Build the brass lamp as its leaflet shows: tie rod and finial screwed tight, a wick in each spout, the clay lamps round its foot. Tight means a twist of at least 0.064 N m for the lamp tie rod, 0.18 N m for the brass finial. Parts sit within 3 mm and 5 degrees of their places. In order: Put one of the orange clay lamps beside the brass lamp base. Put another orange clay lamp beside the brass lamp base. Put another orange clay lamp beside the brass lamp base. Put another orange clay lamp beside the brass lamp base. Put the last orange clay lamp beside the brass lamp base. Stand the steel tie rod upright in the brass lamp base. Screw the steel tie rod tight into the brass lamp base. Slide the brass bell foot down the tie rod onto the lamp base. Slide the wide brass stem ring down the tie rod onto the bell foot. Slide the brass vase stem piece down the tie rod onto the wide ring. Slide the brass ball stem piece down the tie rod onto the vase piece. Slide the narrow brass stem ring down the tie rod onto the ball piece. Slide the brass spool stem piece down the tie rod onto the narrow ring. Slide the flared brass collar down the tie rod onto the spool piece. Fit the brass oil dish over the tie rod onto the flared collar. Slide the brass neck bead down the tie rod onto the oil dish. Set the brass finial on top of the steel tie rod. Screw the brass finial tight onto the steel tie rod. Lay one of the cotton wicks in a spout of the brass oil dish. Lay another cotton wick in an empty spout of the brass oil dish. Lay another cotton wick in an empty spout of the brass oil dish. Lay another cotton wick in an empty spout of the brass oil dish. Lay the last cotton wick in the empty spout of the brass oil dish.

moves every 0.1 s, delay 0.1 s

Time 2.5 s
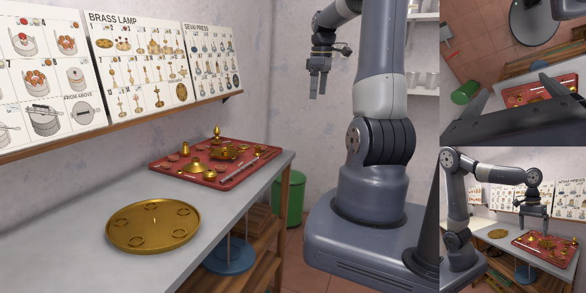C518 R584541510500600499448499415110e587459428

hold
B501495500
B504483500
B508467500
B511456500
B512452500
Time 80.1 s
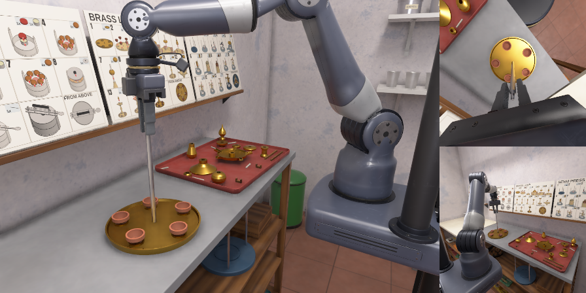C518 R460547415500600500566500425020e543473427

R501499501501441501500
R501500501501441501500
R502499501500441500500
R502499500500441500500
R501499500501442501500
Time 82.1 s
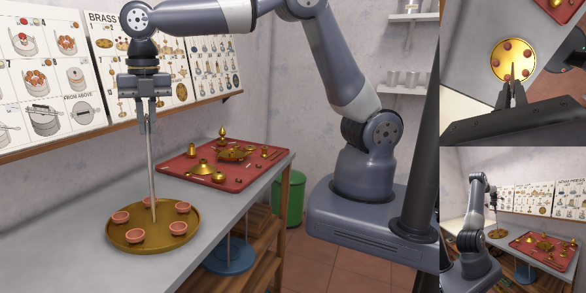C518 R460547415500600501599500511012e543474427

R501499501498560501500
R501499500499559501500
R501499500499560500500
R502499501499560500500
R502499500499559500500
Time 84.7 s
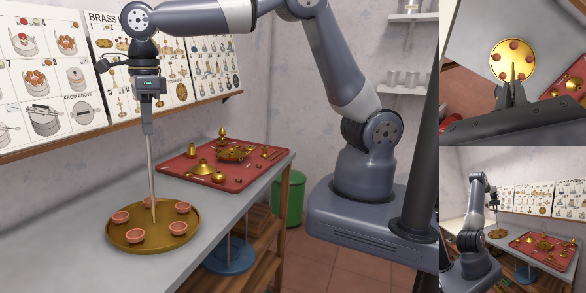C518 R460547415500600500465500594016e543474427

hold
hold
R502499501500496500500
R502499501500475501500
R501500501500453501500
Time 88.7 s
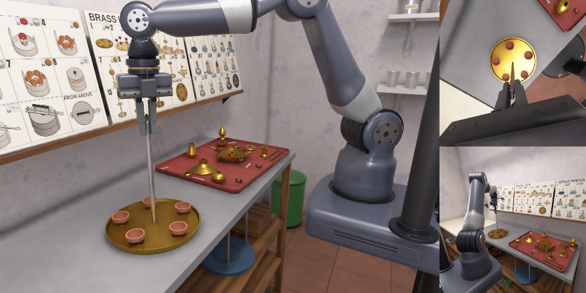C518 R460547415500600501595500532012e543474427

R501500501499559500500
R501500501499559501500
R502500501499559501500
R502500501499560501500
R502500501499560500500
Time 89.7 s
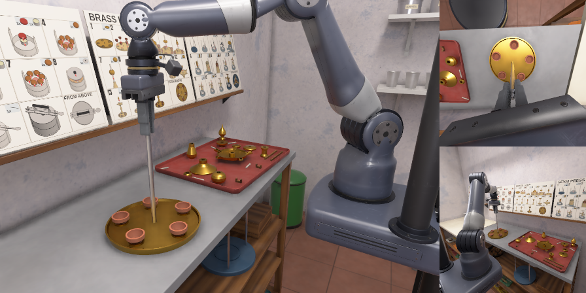C518 R460547415500600500456500410012e543474427

R502500500499559500500
R502500500499559500500
R502500500499560500500
R502500500499559501500
R501500500499560501500
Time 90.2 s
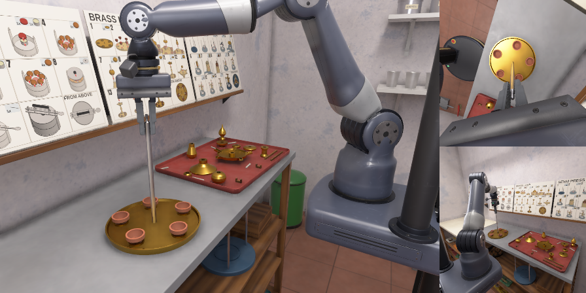C518 R460548415500600501400500490012e543474427

R501500500499559501500
R501500500499559501500
R501500500499559501500
R501500500499555501500
R501499500499535501500
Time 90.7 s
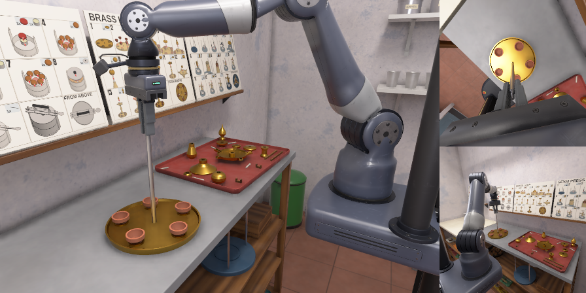C518 R460548415500600500447500585012e543474427

hold
R501499500500502500500
hold
hold
R501499500500500501514
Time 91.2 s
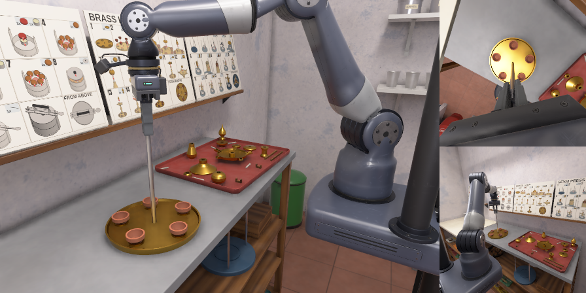C518 R460548415500600500465500594012e543474427

R501499500500500501508
hold
hold
R501500501500496500500
R501500501500475500500
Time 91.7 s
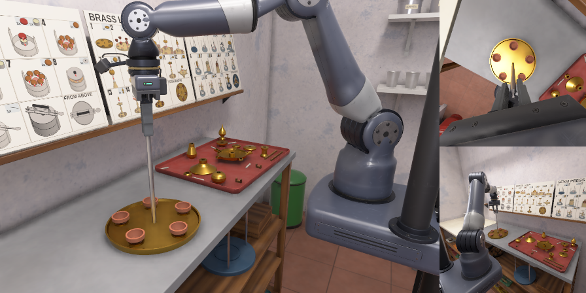C518 R460548415499600500465500594020e543473427

R501499501500453500500
R501499501500442500500
R501499500501442500500
R501499500501440500500
R502499500500440500500
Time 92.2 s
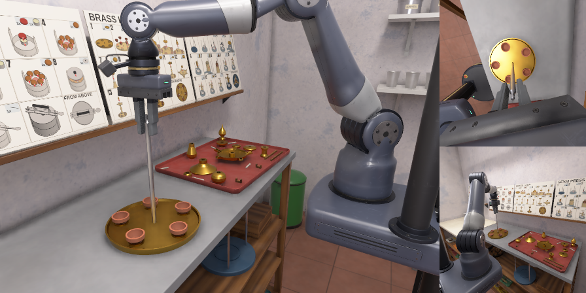C518 R460548415500600500402500518020e543474427

R502499501500441500500
R501499501500441501500
R501499501500440501500
R501499501501441500500
R501500500501442500500
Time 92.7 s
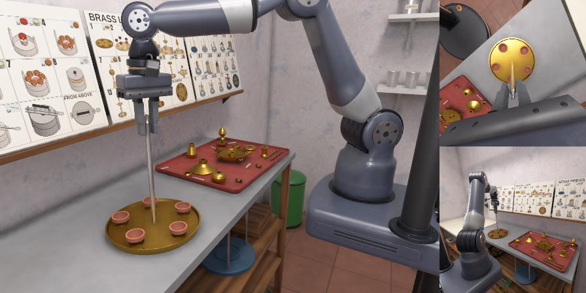C518 R460547415500600500441500419020e543473427

R501500500501441500500
R501499500500440500500
R501499500500439500500
R501499501500441501500
R502499501501440501500
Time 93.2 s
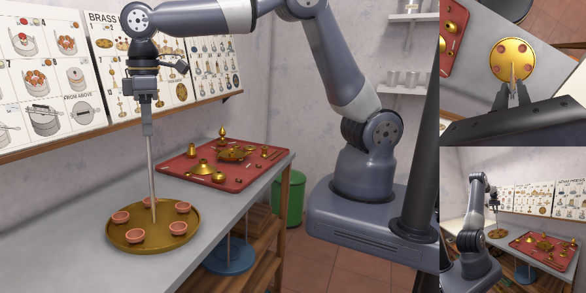C518 R460548415500600499537499407020e543474427

R502499501501441500500
R501499500501442500500
R501500500500442501500
R501499500500442501500
R501499501501441500500
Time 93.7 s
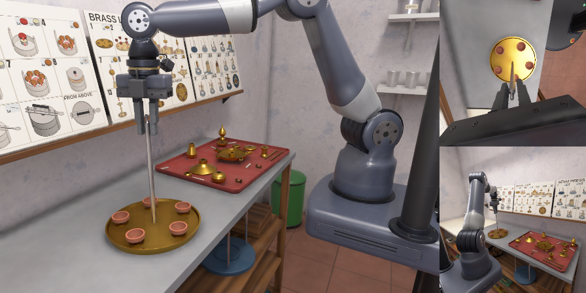C518 R460548415500600499600500493020e543473427

R501499501501440500500
R501499501501440500500
R501499501500440501500
R501500500500440501500
R501499500500445500480
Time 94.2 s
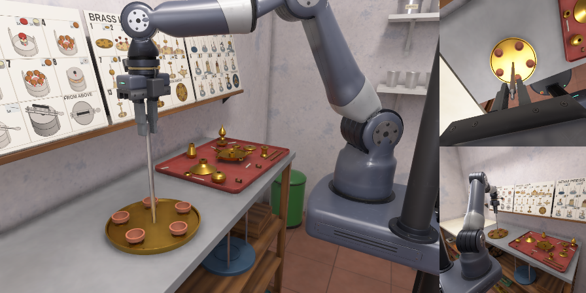C518 R460548415500600499540501592020e543473427

R501499500501465500500
R501499501500487501500
hold
hold
hold
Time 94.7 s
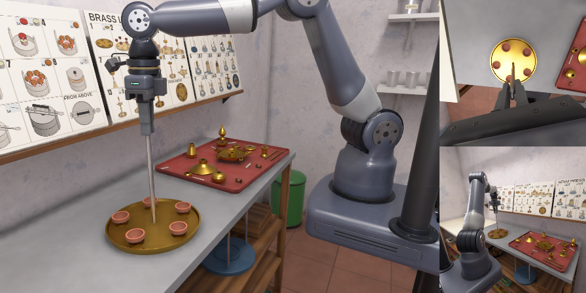C518 R460548415499600499510501600012e543473427

hold
hold
R502500500500504500500
R502500500500525499500
R501500500499547499500
R501500500499557500500
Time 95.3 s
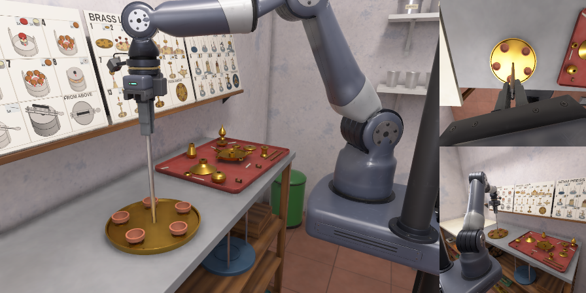C518 R460548415500600500535500594012e543474427

R501500500499559500500
R501500500499558500500
R501500500498560500500
R501500500498559500500
R501500500499559501500
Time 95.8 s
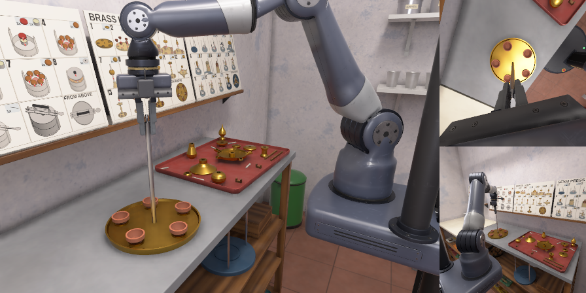C518 R460548415500600501598500521012e543474427

R501500501499558501500
R501500501499559501500
R501500500499560501500
R501500500499559500500
R501500500499559500500
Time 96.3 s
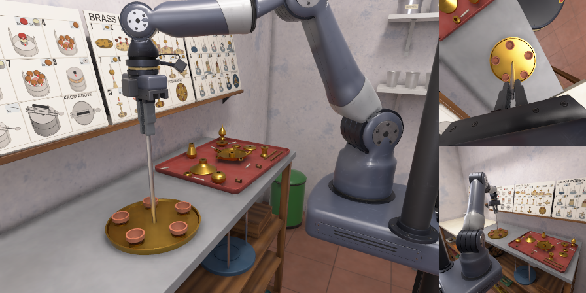C518 R460548415500600500552500414012e543474427

R502500500499558500500
R502500500499560500500
R502500500499559500500
R502500500499560500500
R502500500499560500500
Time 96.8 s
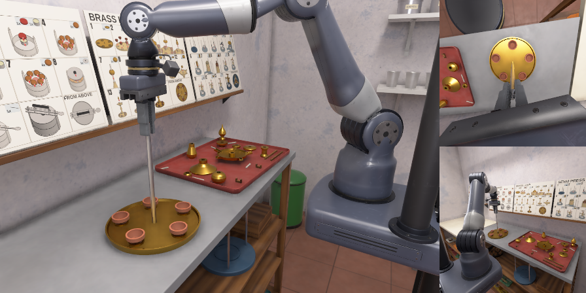C518 R460548415500600500447500415012e543474427

R501500500499560500500
R501500500499560501500
R502500500499560501500
R501500500499560501500
R501500500499559501500
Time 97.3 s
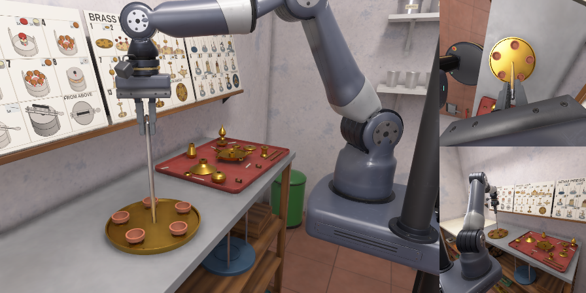C518 R460548415500600501401500512012e543474427

R501500500499559501500
R501500500499559501500
R501500500499555501500
R501500500499535501500
R501500500499513501500
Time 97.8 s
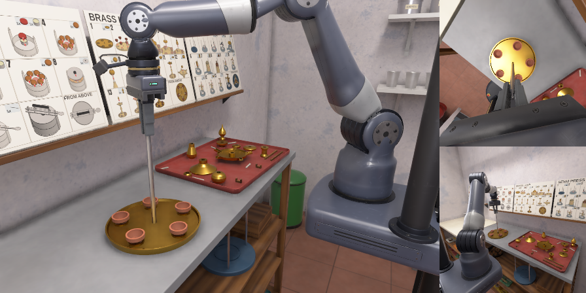C518 R460548415500600500461500592012e543474427

hold
hold
R501500500500499500514
R501500500500499500508
hold
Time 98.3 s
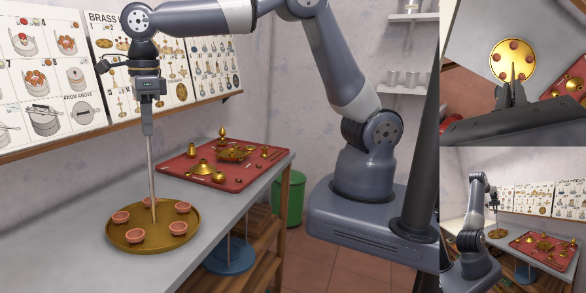C518 R460548415500600500465500594012e543474427

hold
R501498501500496501500
R501499501500477501500
R502499501500457500500
R502499501500447500500
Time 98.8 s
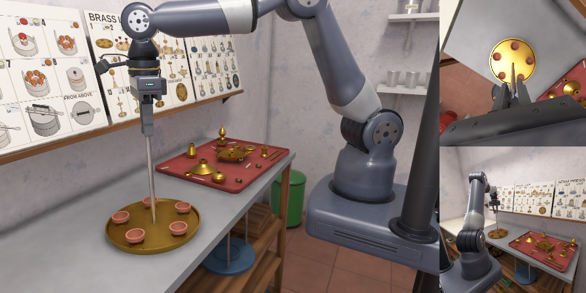C518 R460548415499600500452500588020e543473427

R501499501500445500500
R501499500501445500500
R501499500501445500500
R501499500500445501500
R501500501500446501500
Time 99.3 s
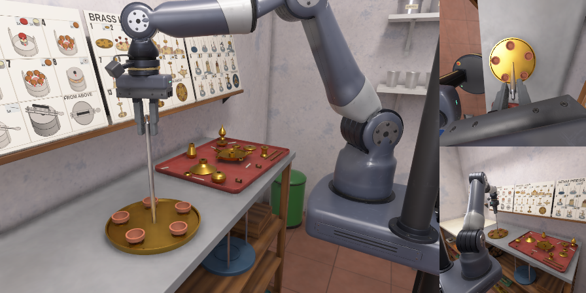C518 R460548415500600500400500504020e543474427

R501499501501446500500
R501499501501445500500
R501499500500446500500
R502499500500446500500
R501500501501445500500
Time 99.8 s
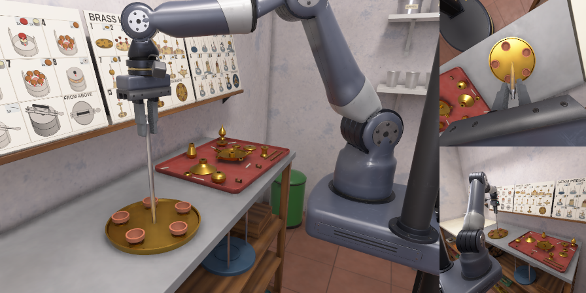C518 R460548415500600500445500417020e543474427

R501500501501445500500
R501499500500445500500
R501499500500445500500
R501499501500445501500
R501499501500446501500
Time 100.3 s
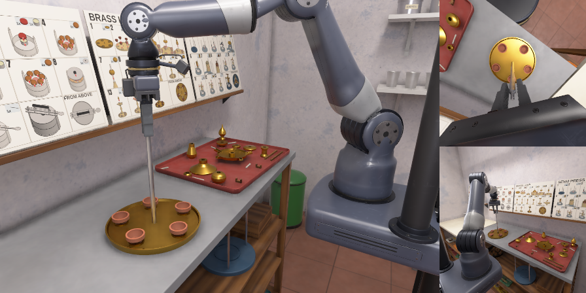C518 R460548415500600500554500416020e543474427

R502499501501445500500
R502499500501445500500
R501499500500446501500
R501499500500446501500
R501499501501444500500
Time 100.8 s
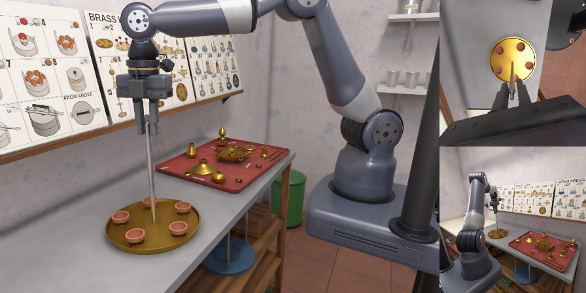C518 R460548415500600499600500492020e543473427

R501499501501449500480
R501500500500469501500
hold
R501499501500499500500
R501499500500504500500
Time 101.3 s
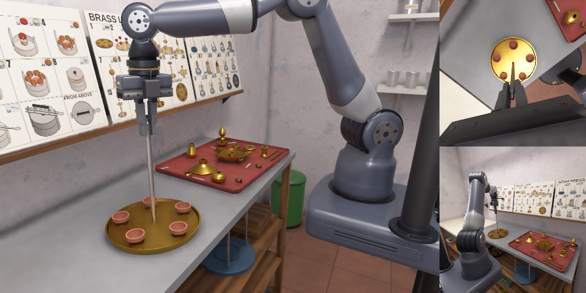C518 R460548415500600500581501559012e543473427

R501499500500522500500
R501499500499542500500
R501499501499551501500
R501499500499553501500
R501499500499553500500
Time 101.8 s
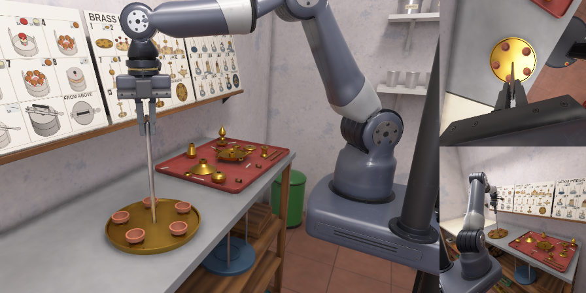C518 R460548415500600500600500501012e543474427

R501499500499553501500
R501499501499553501500
R501499501499553500500
R501499500499554500500
R502499500499553500500
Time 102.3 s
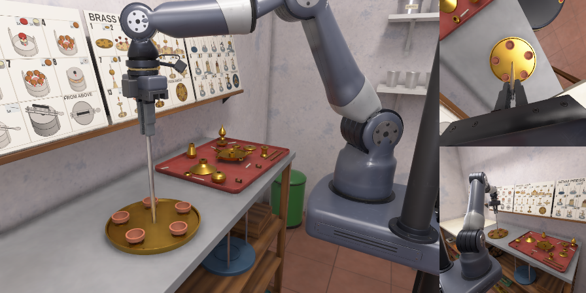C518 R460548415500600500554500416012e543474427

R502499500499553500500
R502499500499552500500
R502499500499553500500
R502499500499554500500
R501499500499554500500
